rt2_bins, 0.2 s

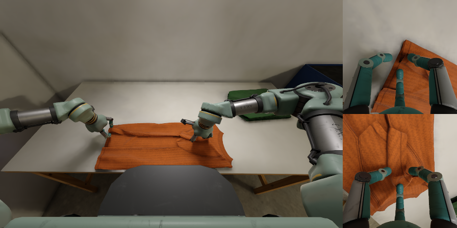R 436 -141 853, 22 0 -98, 68 -72 15, 45, tips 0 -30 147, 26 15 147, -26 15 146. L 477 363 839, 26 0 -97, 84 -50 22, 40, tips 0 28 147, 24 -14 146, -24 -14 146. Base. Head 0 48. Camera 105 1 1392, 67 0 -75, 0 -100 0

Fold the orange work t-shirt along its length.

0 117 129 131 128 137 128 174 128 128 128 128 128 128 128 128 128 121 132 131 128 134 128 182 128 128 128 128 128 128 128 128 128 128 128 128 128 128
